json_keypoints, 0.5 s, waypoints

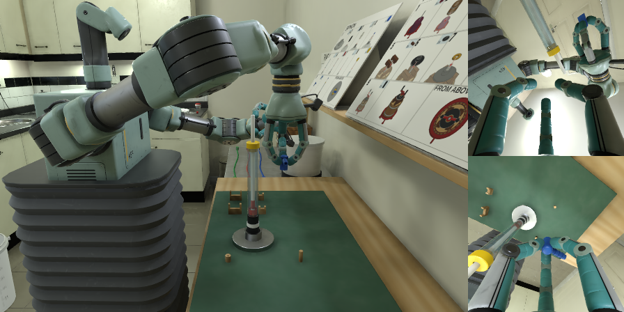R 494 -130 1126, 0 2 -100, 0 -100 -2, 12, tips 0 -12 147, 13 8 147, -12 7 146. L 451 74 1170, -53 -85 0, 85 -53 0, 35, tips 0 25 147, 22 -13 146, -22 -13 147. Base. Camera 407 -809 1324, -4 96 -27, 100 3 -2
{"right": {"points": [494.4, -133.0, 1246.1, 494.1, -114.4, 1126.5, 493.9, -146.2, 1125.8], "thumb": [0.0, -11.9, 147.0], "index": [13.5, 8.2, 146.9], "middle": [-12.0, 7.1, 146.4]}, "left": {"points": [513.9, 176.0, 1170.4, 474.1, 59.6, 1170.3, 427.5, 88.3, 1170.5], "thumb": [0.0, 25.3, 146.9], "index": [22.2, -12.9, 146.4], "middle": [-21.8, -12.6, 146.6]}, "base": [0.0, 0.0, 0.000]}

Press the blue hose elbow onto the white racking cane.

{"right": {"points": [449.9, -84.4, 1361.7, 449.2, -74.5, 1241.7, 449.2, -94.5, 1241.7], "thumb": [0.0, 0.1, 141.6], "index": [0.0, -1.8, 138.5], "middle": [1.0, -0.4, 139.1]}, "left": {"points": [513.8, 175.9, 1170.6, 473.9, 59.5, 1170.4, 427.5, 88.1, 1170.6], "thumb": [0.0, 25.2, 146.7], "index": [22.1, -12.6, 146.5], "middle": [-22.3, -12.9, 146.5]}, "base": [0.0, 0.2, 0.000]}
